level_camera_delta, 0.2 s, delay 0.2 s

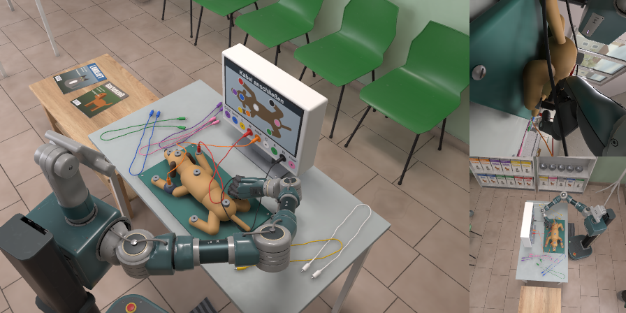R 14 1149 919, -43 43 79, -89 -7 -45, 9, tips 17 30 106, 17 65 108, 6 43 72, -10 40 62, -22 40 56. Base. Camera 1209, 0 74 67, 100 0 0

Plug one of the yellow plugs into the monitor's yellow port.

R502495496500500500499t500500500i500500500m500500502r500500504l501499504 B500500500
